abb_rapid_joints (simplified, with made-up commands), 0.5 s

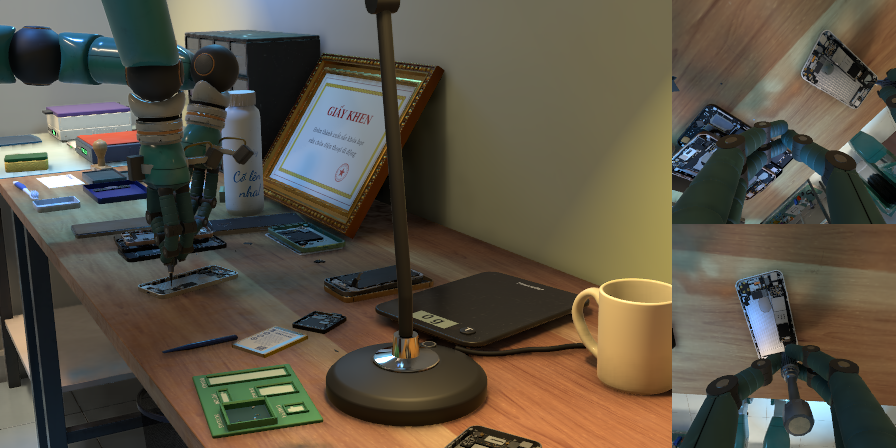R joints 144 44 -129 102 118 -47 148, 497 -86 58, 1 0 -100, 13 -99 0, 4, tips 0 -10 145, 12 9 146, -12 13 145. L joints 107 35 -73 60 -77 93 -90, 562 49 56, -29 -12 -95, -70 -65 29, 0, tips 0 6 145, 12 -4 146, -12 -3 146. Torso joints 381. Base. Camera 172 -1256 391, 43 87 -25, 90 -45 -2
T_ROB_R: MoveAbsJ [143.5,43.5,-129.4,102.1,118.4,-46.7,147.9], v10, fine, tool0;
T_ROB_R: g_MoveTo 3.6;
T_ROB_R: Set_thumb [0.0,-9.7,145.1];
T_ROB_R: Set_index [11.5,9.0,145.9];
T_ROB_R: Set_middle [-11.5,12.9,145.5];
T_ROB_L: MoveAbsJ [106.8,35.1,-73.1,59.7,-77.2,92.7,-90.4], v10, fine, tool0;
T_ROB_L: g_MoveTo 0.0;
T_ROB_L: Set_thumb [0.0,5.7,145.1];
T_ROB_L: Set_index [11.5,-3.9,146.2];
T_ROB_L: Set_middle [-11.5,-3.2,146.3];
Set_torso [381.1];
Set_base [0.0,0.0,0.0];

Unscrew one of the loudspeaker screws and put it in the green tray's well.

T_ROB_R: MoveAbsJ [143.0,43.2,-129.5,101.8,118.1,-46.3,148.1], v10, fine, tool0;
T_ROB_R: g_MoveTo 0.0;
T_ROB_R: Set_thumb [0.0,4.6,138.0];
T_ROB_R: Set_index [11.5,3.7,143.8];
T_ROB_R: Set_middle [-11.5,-4.1,137.5];
T_ROB_L: MoveAbsJ [106.8,35.1,-73.1,59.6,-77.2,92.7,-90.5], v10, fine, tool0;
T_ROB_L: Set_thumb [0.0,3.9,144.4];
T_ROB_L: Set_index [11.5,-2.4,145.4];
T_ROB_L: Set_middle [-11.5,-1.6,145.9];
Set_base [0.2,0.0,0.0];
